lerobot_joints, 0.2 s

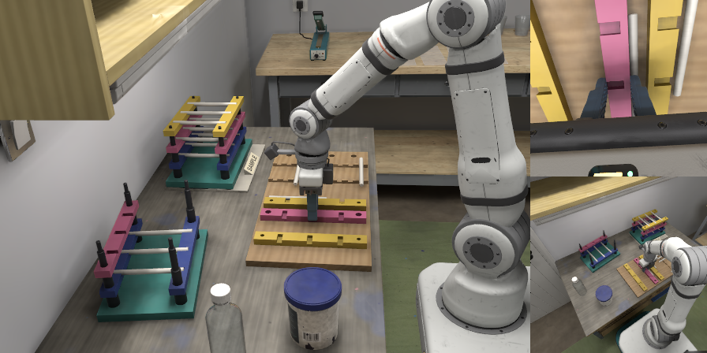R joints 27 8 128 0 44 -27, 397 -174 38, 0 0 -100, 1 -100 0, 28. Torso joints 276. Base. Camera 307 855 706, 16 -86 -49, -99 -15 -6
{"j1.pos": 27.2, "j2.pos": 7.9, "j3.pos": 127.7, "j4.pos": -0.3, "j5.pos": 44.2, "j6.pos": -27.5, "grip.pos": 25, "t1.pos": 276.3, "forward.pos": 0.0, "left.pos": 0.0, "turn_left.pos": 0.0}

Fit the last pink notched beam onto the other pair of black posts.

{"j1.pos": 27.0, "j2.pos": 6.5, "j3.pos": 126.5, "j4.pos": -0.3, "j5.pos": 46.8, "j6.pos": -27.1, "grip.pos": 0, "t1.pos": 276.3, "forward.pos": -0.1, "left.pos": 0.0, "turn_left.pos": 0.0}
